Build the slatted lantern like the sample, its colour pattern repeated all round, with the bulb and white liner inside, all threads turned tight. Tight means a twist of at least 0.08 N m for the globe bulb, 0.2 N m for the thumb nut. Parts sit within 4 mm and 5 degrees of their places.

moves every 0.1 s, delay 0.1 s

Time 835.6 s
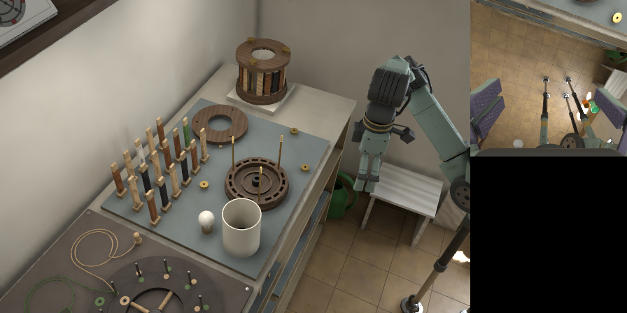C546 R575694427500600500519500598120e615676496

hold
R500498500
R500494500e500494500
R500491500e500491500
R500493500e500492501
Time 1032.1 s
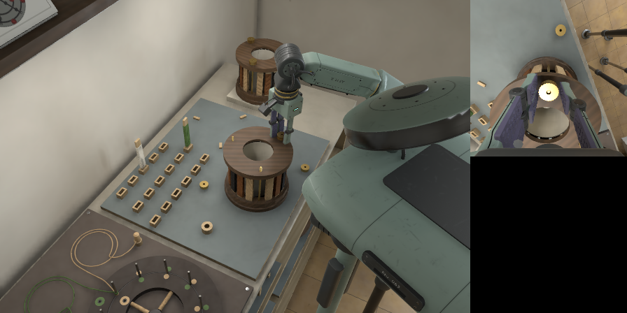C546 R532713479500600500567500425032e615687479

R500500501500438500500e501499499
R500500501500438500500e500502501
R500500501500439500500e500499499
R500500500500439500500e499501501
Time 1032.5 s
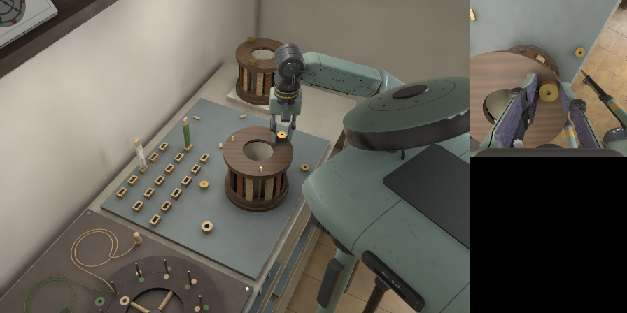C546 R532713479500600500600500504032e615687478

R500500500500437500500e498503503
R500500500500438500500e497506506
R500500500500439500500e491517516
R499500500500441500500e491516515
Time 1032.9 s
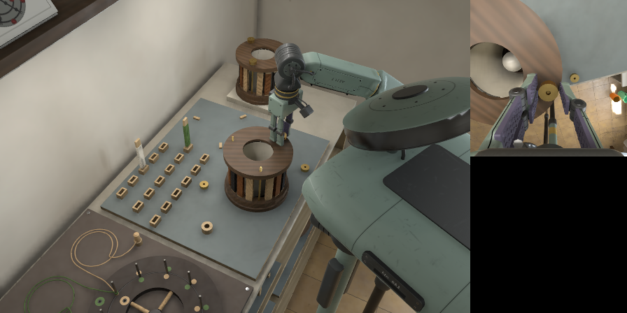C546 R532713479500600500562500579032e614688479

R499501501500462500500e496507506
R500500500
hold
hold
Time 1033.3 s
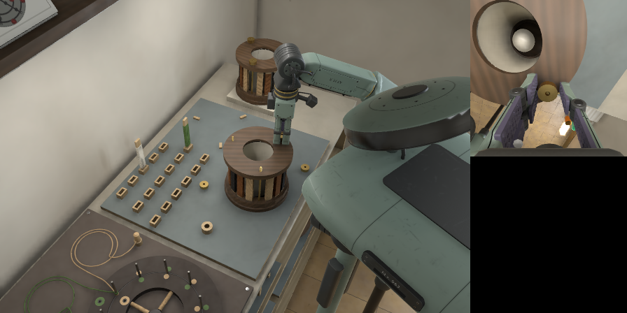C546 R531713479500600500511500599032e612692483

R500500500500511500489
R500500500500524500500
R501500500500541500500e512473476
R501500500500554500500e510477479
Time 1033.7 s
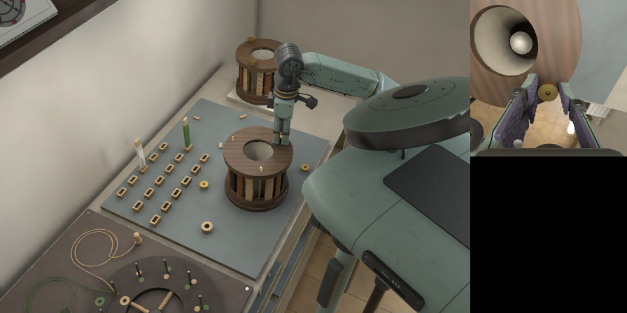C546 R531713479500600500526500597028e614690481

R501500500500560500500e504490490
R500500500500562500500e500498498
R500500500500563500500e500500500
R500500499500563500500e500500500
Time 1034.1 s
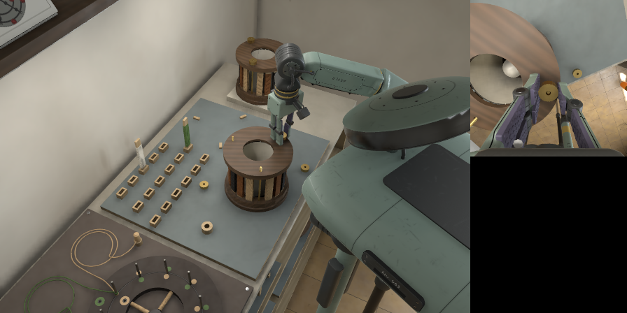C546 R532713479500600500587500549025e616684476

R500500499500562500500e500500500
R500500499500562500500e500499499
R500500499500563500500e500500500
R499500499500561500500e499499500
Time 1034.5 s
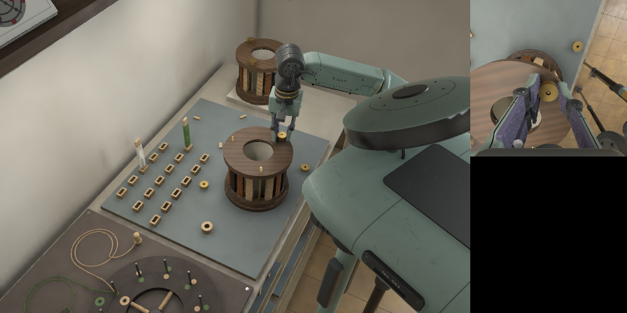C546 R532713479500600500593500463025e616684475

R499500499500561500500e499501502
R499500499500562500500e499499500
R499500500500562500500e499501501
R499500500500563500500e500499499
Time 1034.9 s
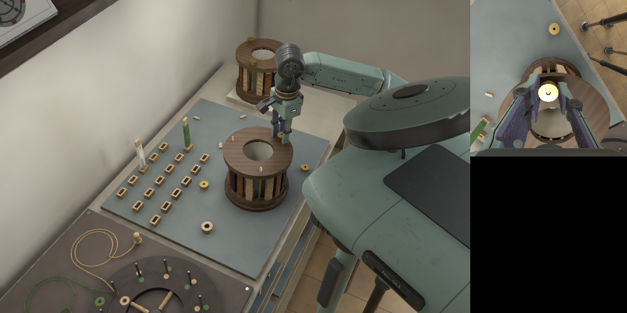C546 R532713479500600500532500405025e616684475

R499500500500562500500e499500501
R498500500500561500500e499501502
R498500500500562500500e499501502
R499500501500561501500e500502501
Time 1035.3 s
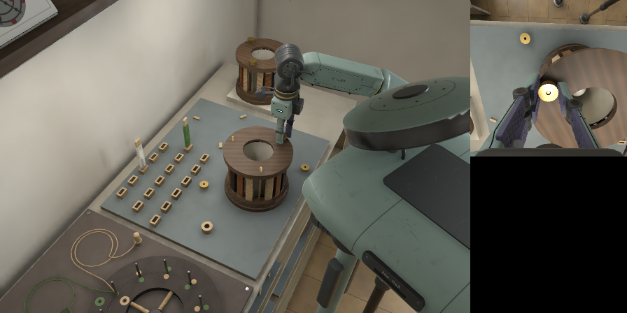C546 R532713479501600500447500415025e616684476

R499500501500563501500e500500500
R499500501500562500500e500500500
R499500501500562500500e499499500
R499500501500563500500e499500500
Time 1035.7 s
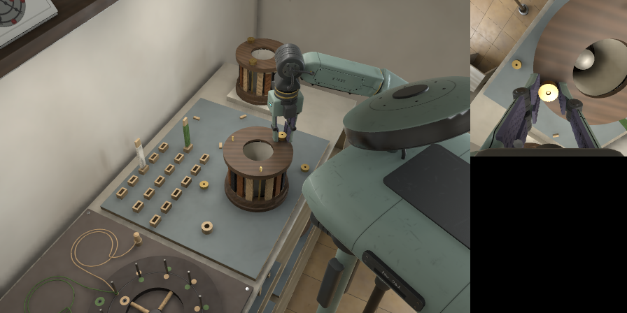C546 R532713479500600500401500486025e616684476

R499500501500562500500e500500500
R500500501500562500500e499500500
R500500501500563500500e500500500
R500500501500559500500e500500500
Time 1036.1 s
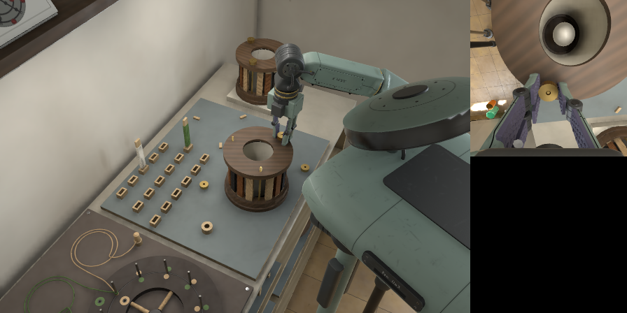C546 R531713479500600500425500567025e616684475

R500500501500538500500e499499500
R500500501500516500500
hold
hold
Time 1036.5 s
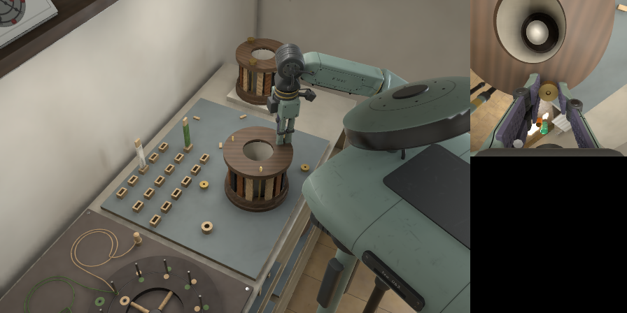C546 R531713479499600500473500596025e616684475

R500500501500488500510e499501501
R500500501500475500506e498501502
R500500500500458500500e498501502
R500500499500446500500e496508508
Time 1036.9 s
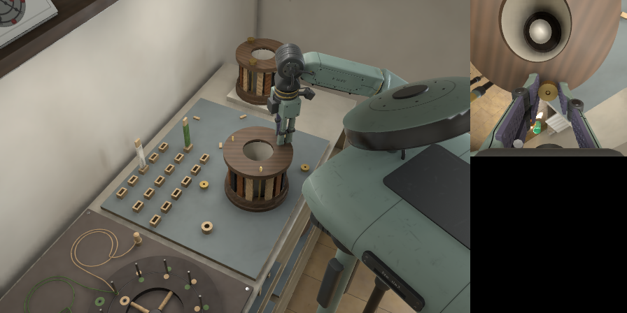C546 R531713479500600500459500591030e616684476

R500500499500440500500e495512511
R499500500500439500500e497506506
R499500500500439500500e499501502
R500500499500437500500e500498499
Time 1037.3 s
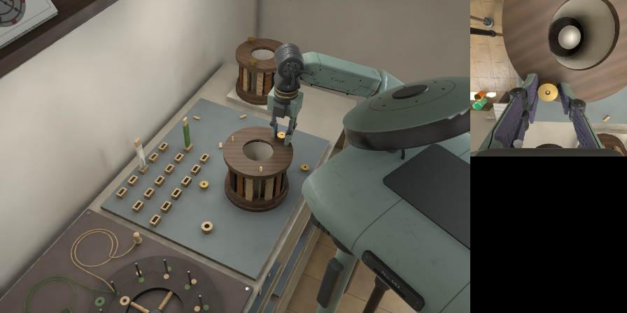C546 R531713479500600500406500534031e615687479

R500500500500437500500e500501501
R500500500500438500500e501499499
R500499500500439500500e500501501
R501500499500438500500e501500499
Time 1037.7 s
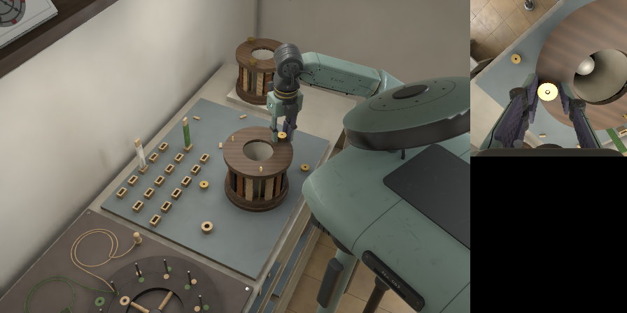C546 R531713479500600500414500449031e615687479

R501500500500438501500e501502500
R500500500500438501500e502499498
R500500500500437500500e500500500
R501500500500439500500e500499499
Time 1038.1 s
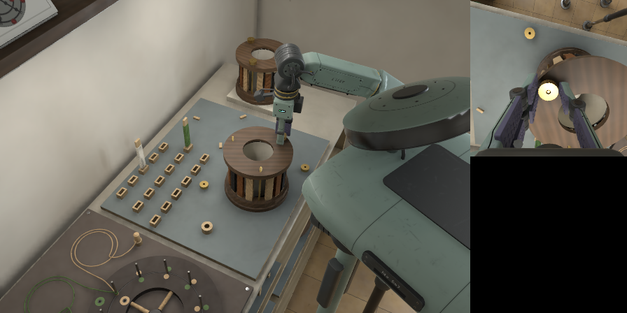C546 R531713479500600500485500401031e615687479

R501500500500439500500e500502501
R500500500500438500500e501500500
R500500500500437500500e500501501
R500500500500438500500e501499499
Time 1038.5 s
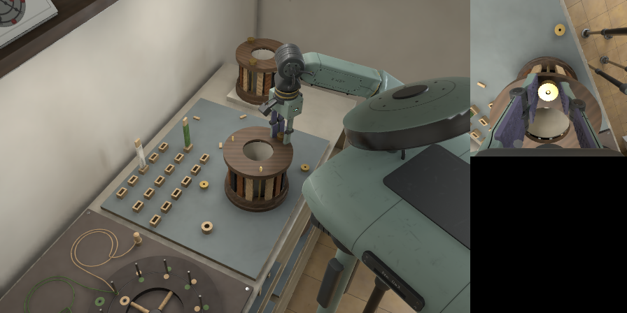C546 R532713479500600500566500425031e615687479

R500500500500438500500e500501501
R500500501500438500500e501499499
R500500501500438500500e500501501
R500500500500438500500e501500499
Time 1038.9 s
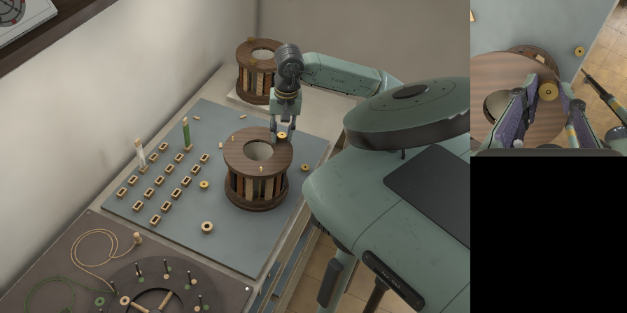C546 R532713479500600500600500502031e615687479

R500500500500437500500e500501501
R500500500500437500500e498503503
R500500500500437500500e492517515
R499501500500443500500e492516514
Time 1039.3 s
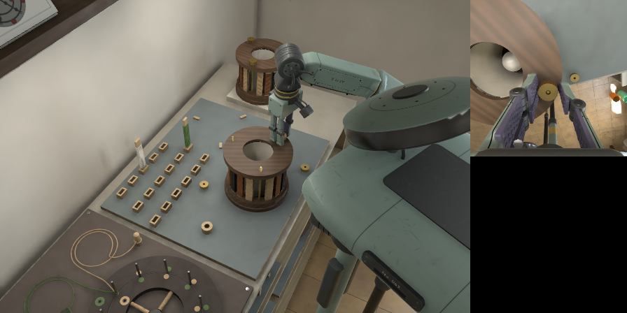C546 R532713479500600500562500579031e615688479

R499500501500462500500e496507507
hold
hold
hold
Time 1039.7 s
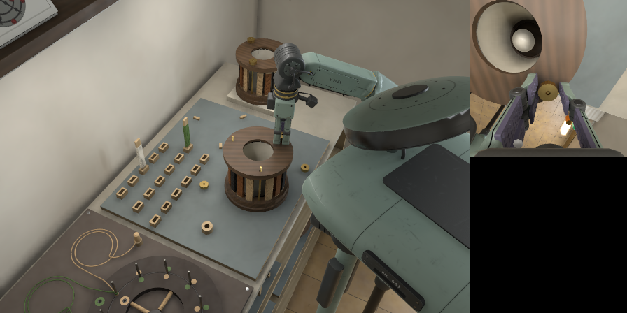C546 R531713479500600500511500599031e612692483

R500500500500511500490
R500500500500524500500e508485486
R500500500500541500500
R500500500500554500500e509479480
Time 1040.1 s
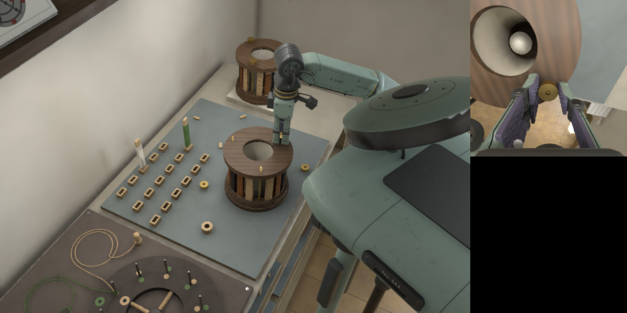C546 R532713479500600500527500596026e614689480

R500500500500561500500e505489490
R500500500500562500500e502497497
R500500500500562500500e500502501
R500500499500562500500e500501500
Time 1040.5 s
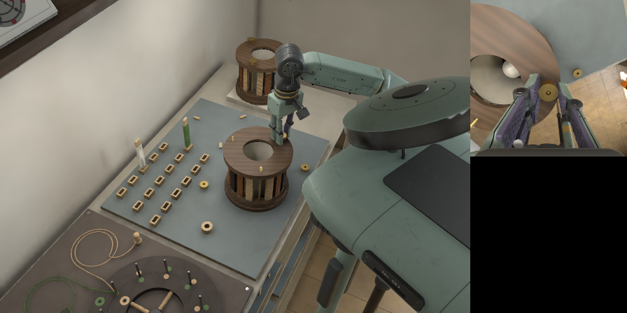C546 R532713479500600500588500548025e616683475

R500500499500561500500e500501501
R500500499500563500500e500498499
R500500499500563500500e499500501
R499500499500561500500e500499499
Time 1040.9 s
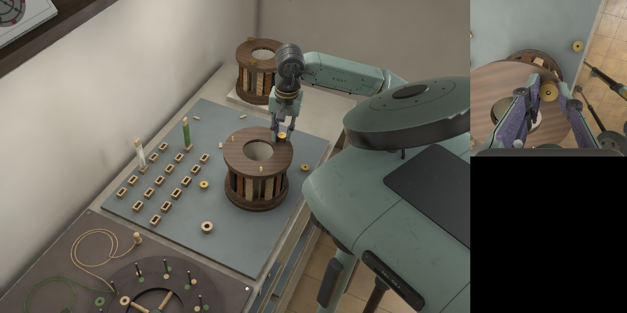C546 R532713479500600500593500462025e616684475

R499500499500561500500e499501501
R499500499500563500500e499502502
R499500499500563500500e499501502
R499500500500561500500e499500501
